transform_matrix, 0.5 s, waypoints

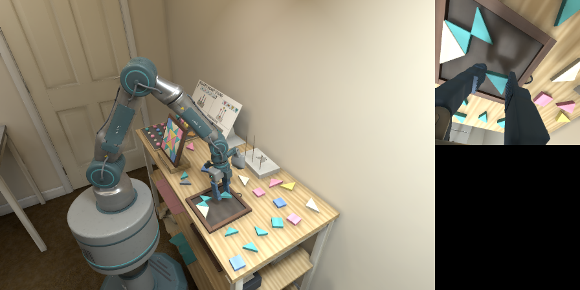R 334 -370 59, 5 -13 -99, 98 -19 7, 40. Base. Camera -342 -813 840, 68 49 -55, 58 -82 -1
matrix: 0.203 0.978 0.050 0.334 0.972 -0.195 -0.130 -0.370 -0.117 0.075 -0.990 0.059; gripper: 0.040
base: 0.000 0.000 0.000

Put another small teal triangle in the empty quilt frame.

matrix: 0.373 0.928 0.010 0.311 0.919 -0.367 -0.146 -0.418 -0.132 0.064 -0.989 0.041; gripper: 0.035
